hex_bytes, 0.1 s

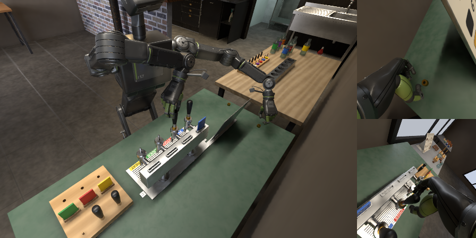R -1 522 594, 0 100 0, -50 0 -87, 35, tips 15 21 124, 24 72 125, 6 71 125, -9 40 66, -21 39 59. L 533 740 782, -1 100 -1, -7 1 100, 19, tips 17 -24 107, 17 -70 108, 6 -44 74, -10 -40 66, -21 -39 60. Base. Camera 1590, 2 69 73, 100 -3 0

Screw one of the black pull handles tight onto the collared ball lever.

80280A8007FF7F2553B2E8048418008007D38008007CC800800800800800800800800800800800800800CE5800800800800800800800800800800800800800800800800800800
